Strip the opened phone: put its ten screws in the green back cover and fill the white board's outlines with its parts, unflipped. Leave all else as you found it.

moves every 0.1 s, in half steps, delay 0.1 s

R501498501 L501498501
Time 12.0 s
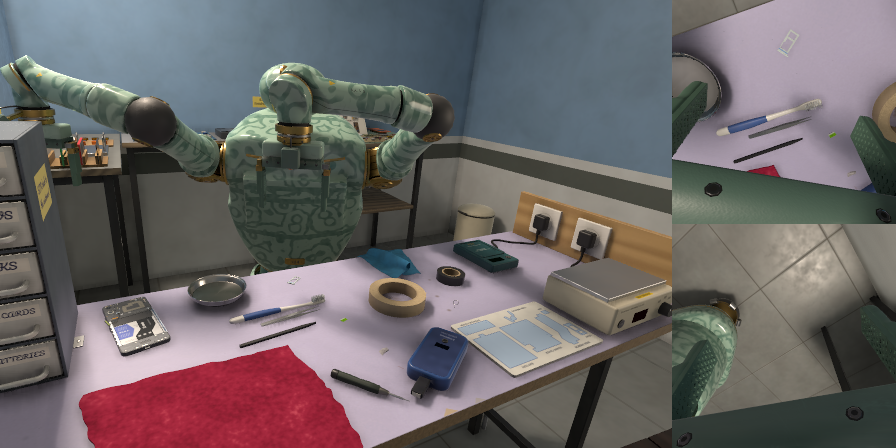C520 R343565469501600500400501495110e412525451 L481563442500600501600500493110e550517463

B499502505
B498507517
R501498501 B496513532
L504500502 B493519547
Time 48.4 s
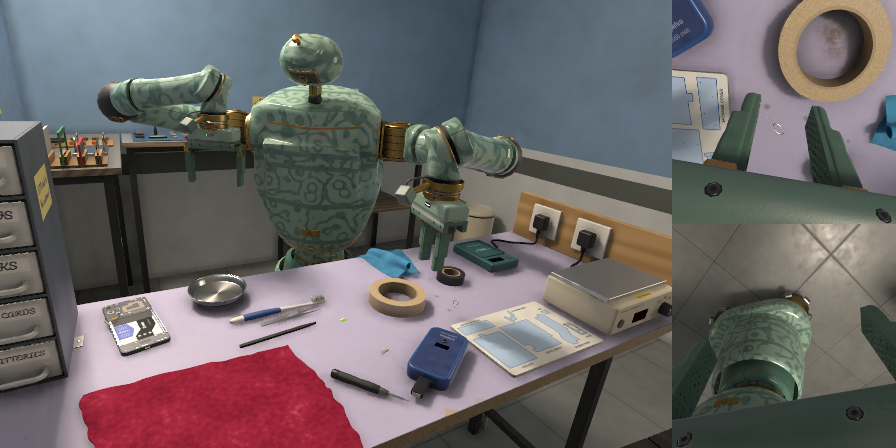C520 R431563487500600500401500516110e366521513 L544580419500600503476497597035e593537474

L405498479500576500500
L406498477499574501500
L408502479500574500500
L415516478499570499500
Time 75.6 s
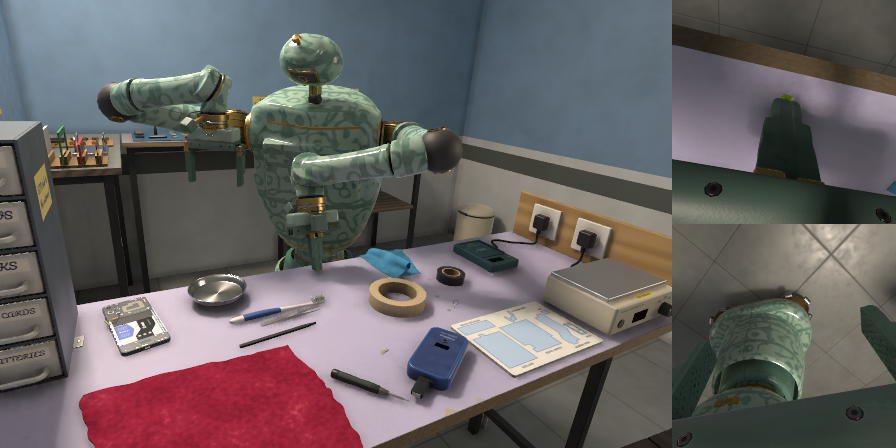C520 R431563487500600500401500516110e366521513 L495604459514595471590500544000e555533459

L495504510
L495504513
L495506513
L495506513
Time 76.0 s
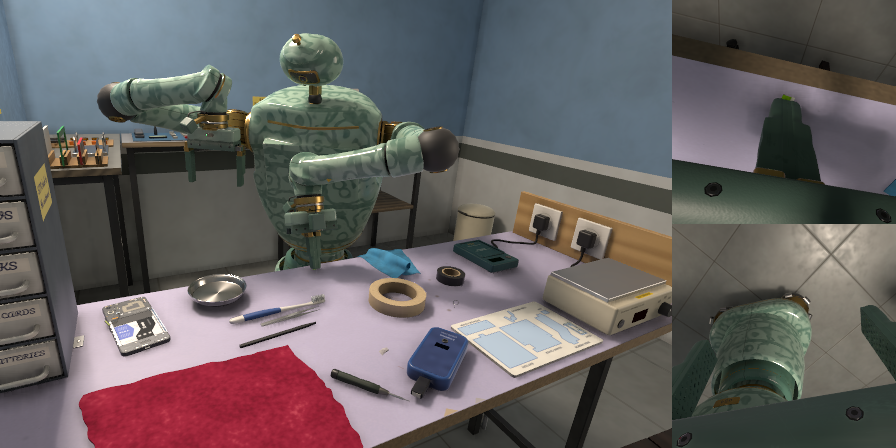C520 R431563487500600500401500516110e366521513 L494604461515594470590500544000e553532459

L497506514
L495506513
L497506511
L497506508
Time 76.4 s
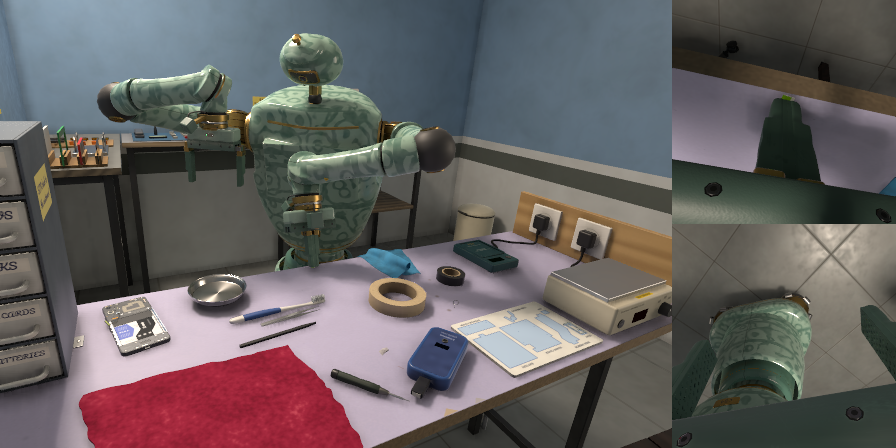C520 R431563487500600500401500516110e366521513 L493604463515594470590500544000e552533459

hold
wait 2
L501506504
L501504504
L501504504
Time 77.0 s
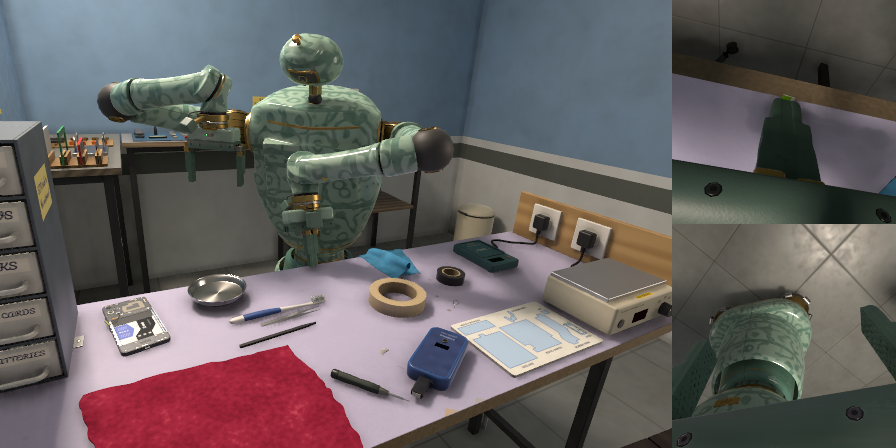C520 R431563487500600500401500516110e366521513 L492604464515594470590500544000e551533459

L501502504
hold
L501504504
hold
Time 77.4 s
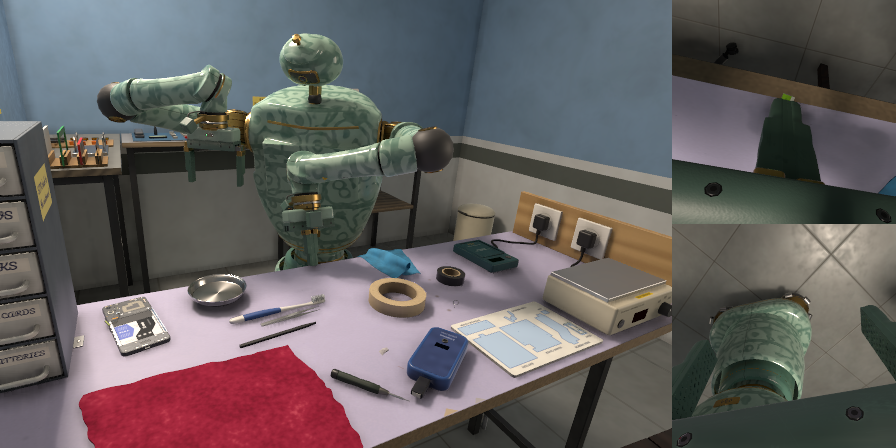C520 R431563487500600500401500516110e366521513 L492604464515594470590500544000e551533459

hold
hold
L501494501
L501486501
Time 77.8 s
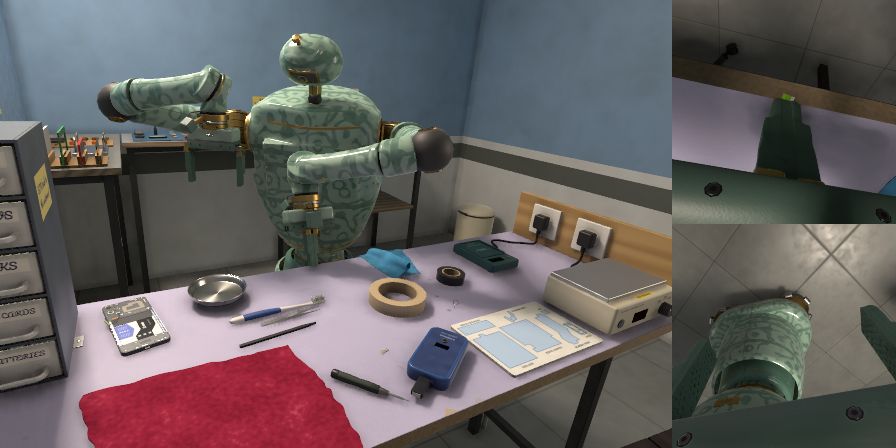C520 R431563487500600500401500516110e366521513 L492604464515594470590500544000e551533459

L501482501
L501484501
hold
L500496500
